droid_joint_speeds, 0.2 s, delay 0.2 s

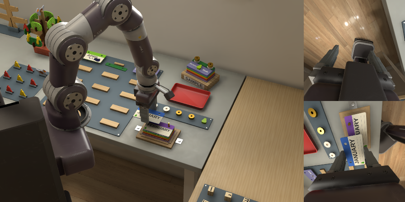R joints 77 11 43 111 3 14 -126, 125 -465 73, 1 0 -100, -71 70 -1, 55. L joints 7 34 14 103 0 30 -7, 451 236 100, 0 0 -100, 0 -100 0, 94. Torso joints 731. Base. Camera -987 -96 1235, 69 -24 -69, -35 -94 -3

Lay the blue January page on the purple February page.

[0.17, 0.04, -0.02, -0.06, 0.01, 0.03, -0.18, 0.47, 0.00, 0.00, 0.00, 0.00, 0.00, 0.00, 0.00, 0.00, 0.000, 0.000, 0.000, 0.00]
